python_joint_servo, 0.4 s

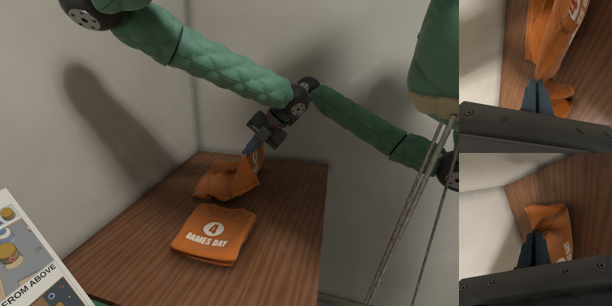R joints 2 10 -3 115 26 -74 70, 721 -210 185, 60 33 -73, -64 -35 -69, 3. L joints 81 19 -124 119 37 -94 54, 590 23 187, 55 30 -78, -68 -38 -63, 2. Torso joints 942. Base. Camera 26 563 501, 71 -59 -38, -65 -76 -4
right.servo_j([0.030, 0.169, -0.052, 1.999, 0.453, -1.293, 1.219])
right.gripper.move(0.003)
left.servo_j([1.416, 0.325, -2.162, 2.077, 0.649, -1.643, 0.935])
left.gripper.move(0.002)
torso.move(0.942)
base.move(0.000, 0.000, 0.000)

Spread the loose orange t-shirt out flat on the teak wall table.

right.servo_j([-0.052, 0.199, -0.032, 2.017, 0.464, -1.286, 1.201])
right.gripper.move(0.002)
left.servo_j([1.347, 0.272, -2.177, 2.060, 0.638, -1.655, 0.990])
torso.move(0.944)
